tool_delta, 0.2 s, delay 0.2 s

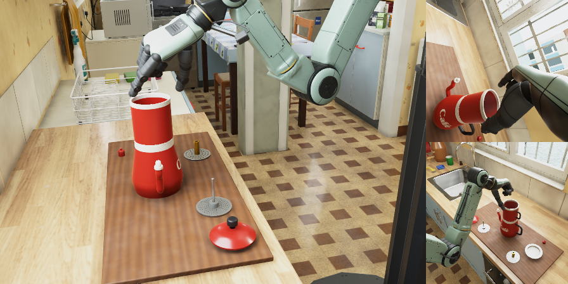R -133 264 928, -35 90 27, -77 -12 -63, 70, tips 20 -4 149, 20 117 150, 8 52 90, -13 48 79. Camera 538, -1 40 92, 100 4 0

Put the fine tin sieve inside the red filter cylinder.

R563480494505515508476t500518500i500483500m500500501r500501500
